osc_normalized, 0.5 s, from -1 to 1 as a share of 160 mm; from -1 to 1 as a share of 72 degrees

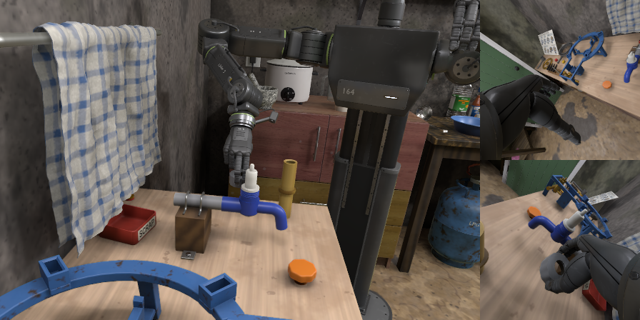R 491 -207 974, 0 0 -100, 92 40 0, 49, tips 12 8 105, 20 69 105, 4 70 105, -8 36 47, -18 35 43. L 411 167 1307, 0 0 -100, -100 0 0, 81, tips 13 10 103, 18 -89 104, 3 -89 105, -11 -90 102, -24 -88 86. Base. Camera 1178 146 1315, -82 -43 -36, -49 87 6

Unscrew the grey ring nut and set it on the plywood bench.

[0.003, 0.002, -0.478, 0.000, 0.000, 0.000, 0.15, 0.000, 0.000, 0.000, 0.000, 0.000, 0.000, 0.000, 0.000, 0.000, 0.000, 0.000, 0.000, 0.000, 0.000, 0.000, 0.000, 0.000, 0.000, 0.000, 0.000, 0.000, -1.00, 0.000, 0.000, 0.000, 0.000, 0.000, 0.000, 0.000, 0.000, 0.000, 0.000, 0.000, 0.000, 0.000, 0.000, 0.000, 0.000, 0.000, 0.000]
